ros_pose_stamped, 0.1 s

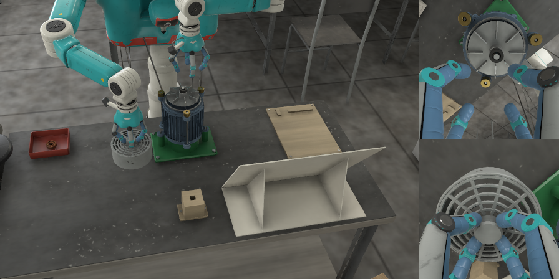R 575 -162 160, 0 0 -100, 0 100 0, 27, tips 0 -21 123, 20 0 122, 0 20 123, -21 0 123. L 455 40 323, 1 0 -100, 2 -100 0, 59, tips 0 36 123, 36 0 123, 0 -36 123, -36 0 123. Base. Camera 1606 -150 1118, -71 16 -69, 19 98 4
right_pose: {position: {x: 0.5753, y: -0.1623, z: 0.1602}, orientation: {x: 0.000, y: 1.000, z: 0.000, w: 0.002}}
right_gripper: {position: 0.0271}
right_thumb: {thumb_x: 0.0000, thumb_y: -0.0208, thumb_z: 0.1231}
right_index: {index_x: 0.0198, index_y: 0.0000, index_z: 0.1224}
right_middle: {middle_x: 0.0000, middle_y: 0.0197, middle_z: 0.1234}
right_ring: {ring_x: -0.0209, ring_y: 0.0000, ring_z: 0.1233}
left_pose: {position: {x: 0.4551, y: 0.0401, z: 0.3232}, orientation: {x: -1.000, y: -0.008, z: -0.004, w: 0.001}}
left_gripper: {position: 0.0587}
left_thumb: {thumb_x: 0.0000, thumb_y: 0.0364, thumb_z: 0.1226}
left_index: {index_x: 0.0359, index_y: 0.0000, index_z: 0.1230}
left_middle: {middle_x: 0.0000, middle_y: -0.0357, middle_z: 0.1228}
left_ring: {ring_x: -0.0356, ring_y: 0.0000, ring_z: 0.1227}
base: {forward: 0.0000, left: 0.0000, turn_left: 0.000}

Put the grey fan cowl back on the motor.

right_pose: {position: {x: 0.5755, y: -0.1613, z: 0.2156}, orientation: {x: 0.000, y: 1.000, z: -0.001, w: 0.000}}
right_gripper: {position: 0.0121}
right_thumb: {thumb_x: 0.0000, thumb_y: -0.0114, thumb_z: 0.1191}
right_index: {index_x: 0.0084, index_y: 0.0000, index_z: 0.1175}
right_middle: {middle_x: 0.0000, middle_y: 0.0054, middle_z: 0.1174}
right_ring: {ring_x: -0.0076, ring_y: 0.0000, ring_z: 0.1179}
left_pose: {position: {x: 0.4404, y: 0.0893, z: 0.3287}, orientation: {x: -1.000, y: -0.008, z: -0.003, w: 0.001}}
left_gripper: {position: 0.0600}
left_thumb: {thumb_x: 0.0000, thumb_y: 0.0369, thumb_z: 0.1226}
left_index: {index_x: 0.0369, index_y: 0.0000, index_z: 0.1229}
left_middle: {middle_x: 0.0000, middle_y: -0.0366, middle_z: 0.1227}
left_ring: {ring_x: -0.0365, ring_y: 0.0000, ring_z: 0.1226}
